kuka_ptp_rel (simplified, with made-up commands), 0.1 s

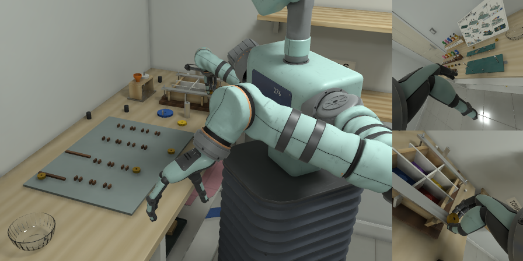R joints -34 26 70 104 60 -132 122, -80 -688 90, 2 5 -100, -78 -62 -4, 20, tips 13 23 104, 20 57 105, 5 55 104. L joints 70 87 -42 113 108 -94 74, 484 315 361, 0 0 -100, -100 0 0, 81, tips 13 10 103, 18 -89 104, 3 -90 105. Torso joints 295. Base. Camera 705 856 828, -37 -80 -48, -91 41 2

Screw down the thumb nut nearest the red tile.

R: PTP_REL {A1 -4.09, A2 -1.20, A3 -0.90, A4 1.36, A5 -0.79, A6 11.34, A7 -12.71}
R: GRIP(21.0)
R: SET_thumb({thumb_x -0.6, thumb_y -2.7, thumb_z 0.5})
R: SET_index({index_x 0.0, index_y 2.2, index_z 0.5})
R: SET_middle({middle_x 0.0, middle_y 1.1, middle_z 0.6})
